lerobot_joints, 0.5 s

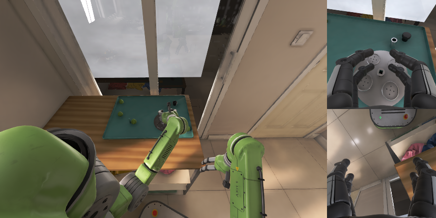R joints -15 -51 95 74 105 165 30, 369 -120 60, 0 0 -100, 0 100 0, 126, tips 18 -74 147, 18 74 147, -18 74 147, -18 -74 147. L joints -14 -19 52 85 111 93 -72, 589 240 83, 66 50 -56, 61 -79 0, 32, tips 18 24 147, 18 -24 146, -18 -24 147, -18 24 146. Torso joints 636. Base. Head 25 46. Camera 105 34 664, 63 29 -72, 42 -91 0
{"right_j1.pos": -15.0, "right_j2.pos": -50.8, "right_j3.pos": 94.6, "right_j4.pos": 74.3, "right_j5.pos": 105.2, "right_j6.pos": 164.6, "right_j7.pos": 30.1, "right_grip.pos": 100, "right_thumb_x.pos": 18.4, "right_thumb_y.pos": -73.8, "right_thumb_z.pos": 146.7, "right_index_x.pos": 18.4, "right_index_y.pos": 73.7, "right_index_z.pos": 146.7, "right_middle_x.pos": -18.4, "right_middle_y.pos": 73.7, "right_middle_z.pos": 146.7, "right_ring_x.pos": -18.4, "right_ring_y.pos": -73.6, "right_ring_z.pos": 146.7, "left_j1.pos": -13.7, "left_j2.pos": -19.5, "left_j3.pos": 51.6, "left_j4.pos": 84.5, "left_j5.pos": 111.0, "left_j6.pos": 92.8, "left_j7.pos": -72.3, "left_grip.pos": 25, "left_thumb_x.pos": 18.4, "left_thumb_y.pos": 23.9, "left_thumb_z.pos": 146.7, "left_index_x.pos": 18.4, "left_index_y.pos": -24.1, "left_index_z.pos": 146.5, "left_middle_x.pos": -18.4, "left_middle_y.pos": -23.6, "left_middle_z.pos": 146.6, "left_ring_x.pos": -18.4, "left_ring_y.pos": 23.7, "left_ring_z.pos": 146.4, "t1.pos": 635.8, "forward.pos": 0.0, "left.pos": 0.0, "turn_left.pos": 0.0, "pan.pos": 25.0, "tilt.pos": 45.8}

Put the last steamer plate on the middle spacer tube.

{"right_j1.pos": -15.0, "right_j2.pos": -50.8, "right_j3.pos": 94.6, "right_j4.pos": 74.3, "right_j5.pos": 105.2, "right_j6.pos": 164.6, "right_j7.pos": 30.1, "right_grip.pos": 100, "right_thumb_x.pos": 18.4, "right_thumb_y.pos": -73.8, "right_thumb_z.pos": 146.7, "right_index_x.pos": 18.4, "right_index_y.pos": 73.6, "right_index_z.pos": 146.7, "right_middle_x.pos": -18.4, "right_middle_y.pos": 73.6, "right_middle_z.pos": 146.7, "right_ring_x.pos": -18.4, "right_ring_y.pos": -73.6, "right_ring_z.pos": 146.7, "left_j1.pos": -13.8, "left_j2.pos": -19.5, "left_j3.pos": 47.4, "left_j4.pos": 83.4, "left_j5.pos": 112.1, "left_j6.pos": 87.6, "left_j7.pos": -66.5, "left_grip.pos": 25, "left_thumb_x.pos": 18.4, "left_thumb_y.pos": 23.7, "left_thumb_z.pos": 147.0, "left_index_x.pos": 18.4, "left_index_y.pos": -24.4, "left_index_z.pos": 146.5, "left_middle_x.pos": -18.4, "left_middle_y.pos": -24.2, "left_middle_z.pos": 146.9, "left_ring_x.pos": -18.4, "left_ring_y.pos": 24.4, "left_ring_z.pos": 146.7, "t1.pos": 635.8, "forward.pos": 0.0, "left.pos": 0.1, "turn_left.pos": 0.0, "pan.pos": 24.9, "tilt.pos": 45.8}
